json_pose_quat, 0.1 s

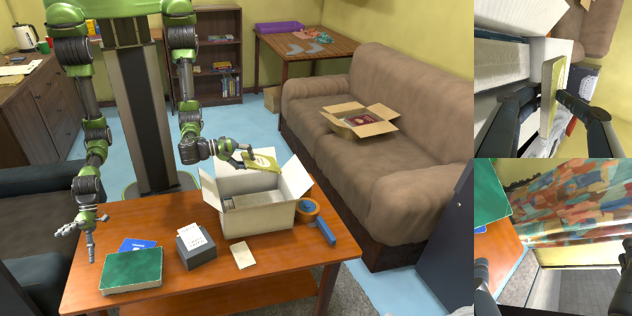R 669 -358 147, 92 -35 -20, 15 -17 97, 126, tips 0 -101 129, 12 100 130, -12 99 131. L 639 296 300, 18 80 -57, 13 56 82, 5, tips 0 11 143, 12 -12 145, -12 -11 145. Base. Camera 1460 -109 956, -75 32 -58, 40 92 -2
{"right": {"position": [0.669, -0.358, 0.147], "rotation": [0.499, 0.661, 0.404, 0.387], "gripper": 0.126, "thumb": [0.000, -0.101, 0.129], "index": [0.012, 0.100, 0.130], "middle": [-0.012, 0.099, 0.131]}, "left": {"position": [0.639, 0.296, 0.300], "rotation": [0.050, 0.097, 0.881, 0.459], "gripper": 0.005, "thumb": [0.000, 0.011, 0.143], "index": [0.012, -0.012, 0.145], "middle": [-0.012, -0.011, 0.145]}, "base": [0.000, 0.000, 0.000]}

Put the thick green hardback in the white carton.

{"right": {"position": [0.675, -0.343, 0.143], "rotation": [0.500, 0.552, 0.543, 0.389], "middle": [-0.012, 0.100, 0.130]}, "left": {"position": [0.640, 0.296, 0.301], "gripper": 0.000, "thumb": [0.000, -0.012, 0.130], "index": [0.012, 0.007, 0.136], "middle": [-0.012, 0.008, 0.135]}}
